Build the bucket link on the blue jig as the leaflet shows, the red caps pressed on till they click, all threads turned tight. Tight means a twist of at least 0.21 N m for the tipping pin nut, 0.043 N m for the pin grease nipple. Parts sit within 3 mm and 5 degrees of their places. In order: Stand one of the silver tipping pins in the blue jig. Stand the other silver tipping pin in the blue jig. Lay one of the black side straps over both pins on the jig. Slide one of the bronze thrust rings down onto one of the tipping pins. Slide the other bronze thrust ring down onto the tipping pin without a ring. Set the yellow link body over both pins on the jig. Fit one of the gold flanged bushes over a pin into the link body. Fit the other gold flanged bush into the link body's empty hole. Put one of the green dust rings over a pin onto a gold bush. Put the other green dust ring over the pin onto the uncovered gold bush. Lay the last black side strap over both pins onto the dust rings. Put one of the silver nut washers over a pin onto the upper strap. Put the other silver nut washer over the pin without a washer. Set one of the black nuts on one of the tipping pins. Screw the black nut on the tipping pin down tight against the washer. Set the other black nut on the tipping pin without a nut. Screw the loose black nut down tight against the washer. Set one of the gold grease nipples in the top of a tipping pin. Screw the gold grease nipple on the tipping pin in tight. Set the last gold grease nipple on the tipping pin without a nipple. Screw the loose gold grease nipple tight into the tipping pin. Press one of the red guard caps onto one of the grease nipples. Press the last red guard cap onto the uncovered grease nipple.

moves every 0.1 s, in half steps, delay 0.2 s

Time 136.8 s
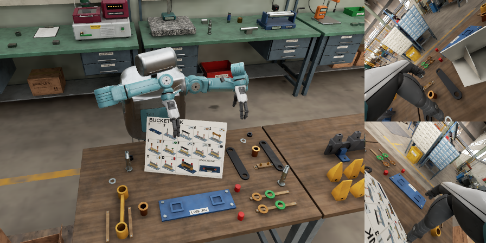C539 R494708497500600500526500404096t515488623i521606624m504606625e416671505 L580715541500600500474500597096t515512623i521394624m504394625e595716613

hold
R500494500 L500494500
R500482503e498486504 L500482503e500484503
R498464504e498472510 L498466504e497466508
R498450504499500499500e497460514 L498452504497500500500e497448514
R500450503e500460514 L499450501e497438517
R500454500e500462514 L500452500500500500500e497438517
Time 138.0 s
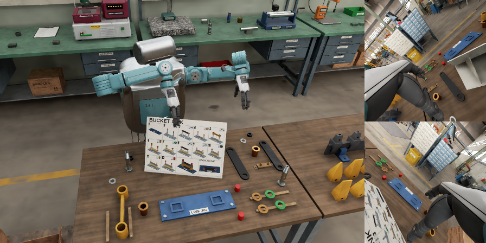C539 R494690498500600500526500403096t515488623i521606624m504606625e416656510 L580697542500600499474501597096t515512623i521394624m504394625e594694619

R500464497e498464510 L500462497e495440515
R500462497e501464510 L501460499500500500500e495436518
R501470499e500468508 L501470499e495448515
R501486499501500501500e500478503 L500486497e498472507
R500498497 L502496496500500500500e499492501
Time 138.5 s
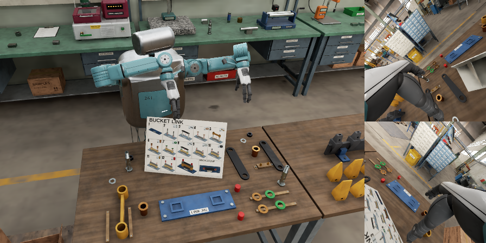C539 R494681497500600500526499403096t515488623i521606624m504606625e415647513 L580688542500600500474500597096t515512623i521394624m504394625e592678624

hold
hold
R500498500
hold
B501502500
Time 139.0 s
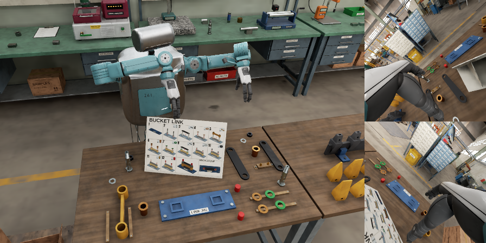C539 R494681497500600500526500403096t515488623i521606624m504606625e415646513 L580687541500600500474500597096t515512623i521394624m504394625e592677624

B505510497
B512524493
B519537490
B523545488
B525548487
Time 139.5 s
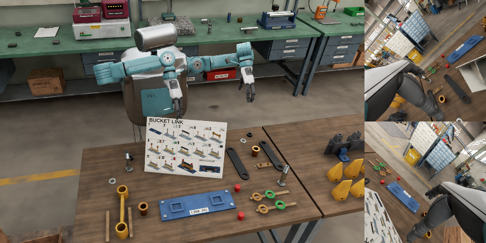C539 R501680494500600500524500403096t515488623i521606624m504606625e424645511 L588687537500600500476500597096t515512623i521394624m504394625e603677620

B523545487
B519537490
B512524493
B505509497
L491496503
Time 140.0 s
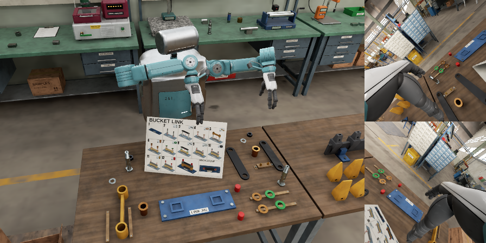C539 R522681487499600500520501402096t515488623i521606624m504606625e444646507 L611688526500600500480500598096t515512623i521394624m504394625e627677608

hold
hold
hold
hold
hold
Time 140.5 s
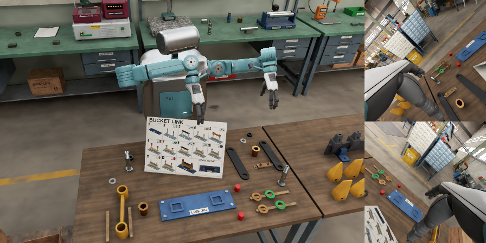C539 R521681487500600500520500402096t515488623i521606624m504606625e443645507 L610687526500600500480500598096t515512623i521394624m504394625e627677608

hold
hold
Ri501500500m501500500
Ri502500500m502500500
hold
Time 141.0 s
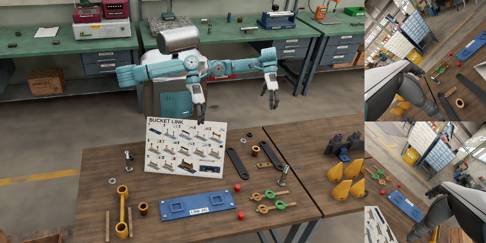C539 R521681487500600500520500402096t515488623i523605624m505606625e443645507 L610687526500600500480500598096t515512623i521394624m504394625e627677608

hold
Ri501500500
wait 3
Re497484508
Re493472515
Re494470517
hold
hold
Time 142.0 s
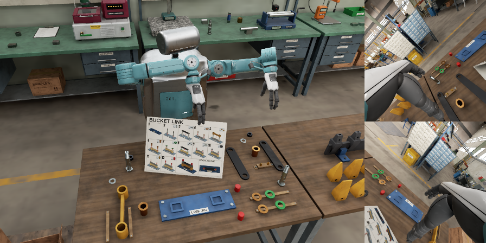C539 R521681487500600500520500402096t515488623i524605624m506606625e443641510 L610687526500600500480500598096t515512623i521394624m504394625e627677608

hold
R493508501500492500500t500505501i500492501m500494500
R484518504500484500500t500510501i500486501m500489500
R470528506500474500500t500511501i500486501m500488500
R459534506500466500500t500513500i500489500m500488500
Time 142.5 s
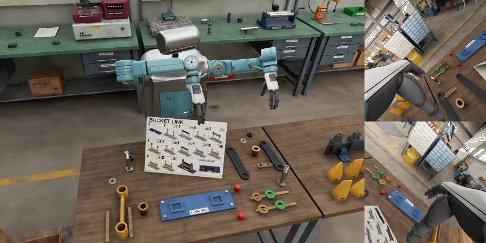C539 R520682487500600500524500403096t515491624i524600625m506603625e440642509 L610687526500600500480500598096t515512623i521394624m504394625e627677608

R450538506500460500500t500512500i500489500m500488500
R446540504500460500500t500512500i500490500m500488500
R446540504501460499500t500513500i500490500m500488500
R446540504503460500500i500495500m500495500
R445540503501460501500t500503500i500496500m501495500
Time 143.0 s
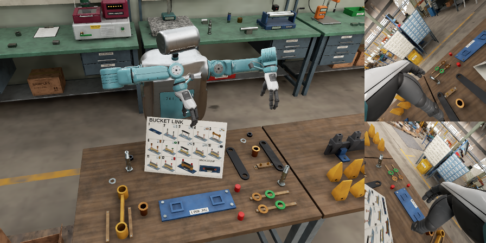C539 R508691489500600499553500416058t515509624i524581626m506584625e420651505 L610687526500600500480500598096t515512623i521394624m504394625e627677608

R443540504500460500500t500502500m501497500
R442540503500460500500t500507499i500494499m500495499
R442542503501460501500t500501500i500499500m500498500
R439542503501460501500i500501500
R439542503500462500500t500498500
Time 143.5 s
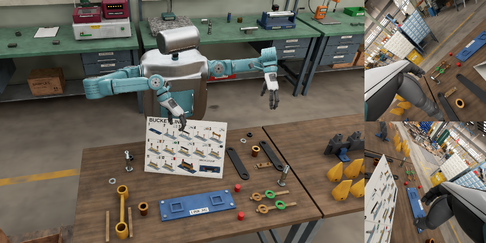C539 R494702490500600499580500440041t515519624i524574625m506576625e400664508 L610687526500600500480500598096t515512623i521394624m504394625e627677608

R439538503500462500500t500499500e440536533
R450534503500468500500e458548523
R470520501501480501500e479548509
R487510498e493530501
hold
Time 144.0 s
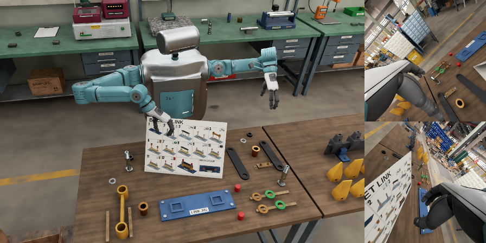C539 R479711491500600500595500469044t515517624i524576626m507576625e387676515 L609687526500600500480500598096t515512623i521394624m504394625e627677608

R500500500500500500500
hold
hold
Re503512497
Re504524496
Re504524496
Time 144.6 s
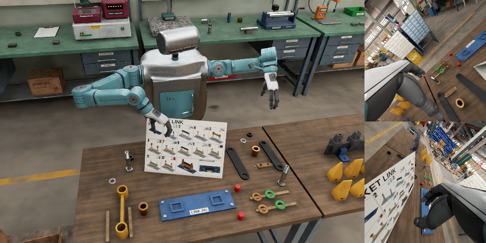C539 R478712491500600500596500470044t515517624i524576626m507576625e387678515 L610687526500600500480500598096t515512623i521394624m504394625e627677608

hold
hold
hold
R501500501e509526495
R499500501e513546493
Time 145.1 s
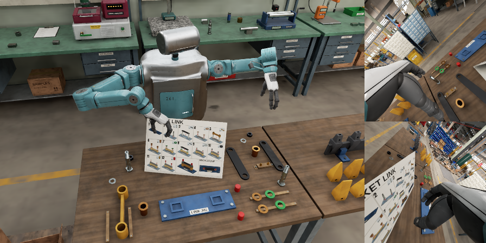C539 R478712491500600500595500470044t515517624i524576626m507576625e387681514 L610687526500600500480500598096t515512623i521394624m504394625e627677608

Re510536496
hold
hold
hold
hold
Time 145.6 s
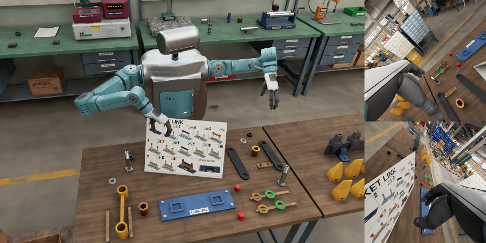C539 R478712491500600500595500470044t515517624i524576626m507576625e389688513 L610687526500600500480500598096t515512623i521394624m504394625e627677608

hold
Re506514497
hold
hold
hold
hold
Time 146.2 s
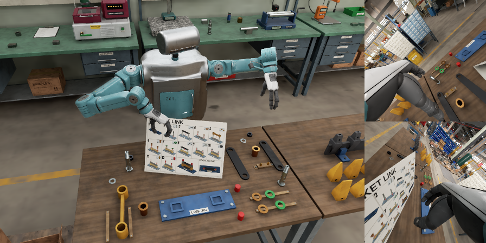C539 R478712491500600500595500470044t515517624i524576626m507576625e390689513 L610687526500600500480500598096t515512623i521394624m504394625e627677608

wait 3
R504496493502502493500
R509492486503506486500
R515488478505512476500
R519484471506516469500
R519480465506518466500
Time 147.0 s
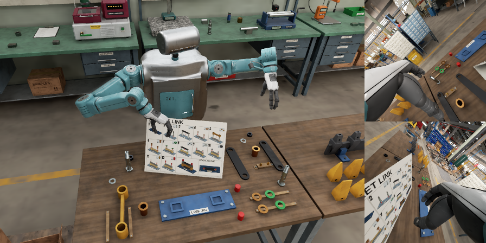C539 R480710489509600502594492466044t515517624i524576626m507576625e389691514 L610687526500600500480500598096t515512623i521394624m504394625e627677608

R515478464505518465500
R511476462504518466500
R508476462504518466500
R502474459504518466500
R498474458504518466500
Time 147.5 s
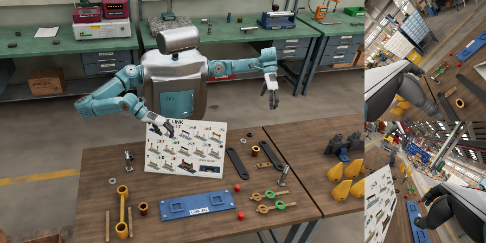C539 R485704479539592502581467451044t515517624i524576626m507576625e386695517 L610687526500600500480500598096t515512623i521394624m504394625e627677608

R493472455501518466500
R488470453501520466500
R483470453501520466500
R480470453499520467500
R477472456499518470500
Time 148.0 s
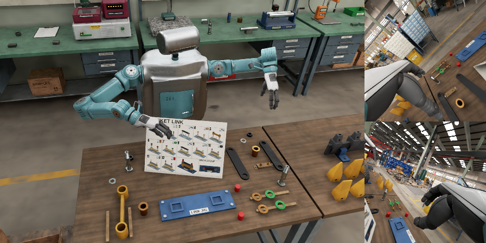C539 R484696467565576494557446439044t515517624i524576626m507576625e382699521 L610687526500600500480500598096t515512623i521394624m504394625e627677608

R478476463499516473500
R484482471499512479500
R489488483499508487500
R495494491
hold
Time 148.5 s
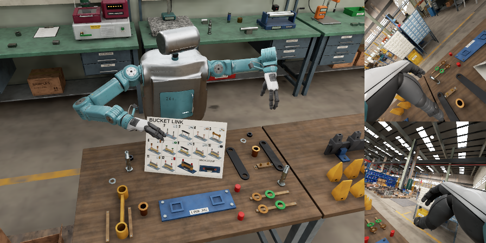C539 R479689458578560485537435433044t515517624i524576626m507576625e380702524 L610687526500600500480500598096t515512623i521394624m504394625e627677608

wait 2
R500500500501500499500
R501498501504500496500
R504494504509498492500
R505492509516496488500
R507488513526496481500e499498501
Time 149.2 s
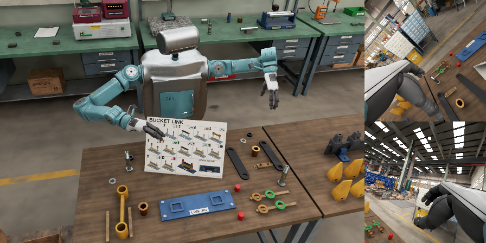C539 R479689458580559486535436432044t515517624i524576626m507576625e381702524 L610687526500600500480500598096t515512623i521394624m504394625e627677608

R507484516534496475500e497496503
R507478516540494470500e499498501
R507474516547492466500e499500501
R504470516556490460500e499500501
R501464513562490455500e497500503
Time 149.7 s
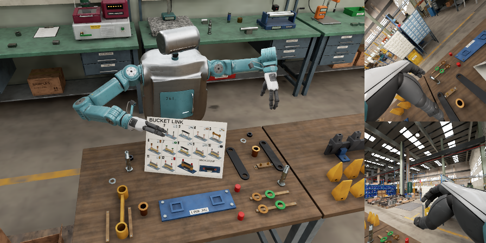C539 R482684462591541504526451417044t515517624i524576626m507576625e380702525 L610687526500600500480500598096t515512623i521394624m504394625e627677608

R498460510569490451500e499502501
R493456504576488449500e499502501
R489456497582486447500e499500501
R483458488588486444500e497500503
R478462480592486443500e497500503
